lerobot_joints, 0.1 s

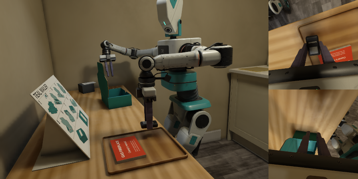R joints 83 53 -64 83 -77 102 -67, 497 -279 163, -5 34 -94, -99 -16 -1, 24. L joints 95 83 -96 95 -89 89 5, 403 505 61, 0 -1 -100, 11 99 -1, 41. Torso joints 359. Base. Camera 591 1208 393, -18 -95 -24, -98 20 -6
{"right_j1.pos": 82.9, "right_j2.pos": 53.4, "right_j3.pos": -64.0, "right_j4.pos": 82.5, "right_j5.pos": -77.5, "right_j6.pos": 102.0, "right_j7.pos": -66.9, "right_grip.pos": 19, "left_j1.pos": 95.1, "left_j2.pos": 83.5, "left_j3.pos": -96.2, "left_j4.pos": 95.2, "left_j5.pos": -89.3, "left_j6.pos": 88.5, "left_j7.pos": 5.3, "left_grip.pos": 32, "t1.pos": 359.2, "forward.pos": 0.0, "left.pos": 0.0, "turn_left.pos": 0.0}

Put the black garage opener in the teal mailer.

{"right_j1.pos": 82.9, "right_j2.pos": 53.4, "right_j3.pos": -64.0, "right_j4.pos": 82.6, "right_j5.pos": -77.5, "right_j6.pos": 102.0, "right_j7.pos": -66.9, "right_grip.pos": 19, "left_j1.pos": 95.8, "left_j2.pos": 79.6, "left_j3.pos": -94.1, "left_j4.pos": 101.1, "left_j5.pos": -88.3, "left_j6.pos": 91.5, "left_j7.pos": 7.2, "left_grip.pos": 24, "t1.pos": 359.0, "forward.pos": 0.0, "left.pos": 0.1, "turn_left.pos": 0.0}
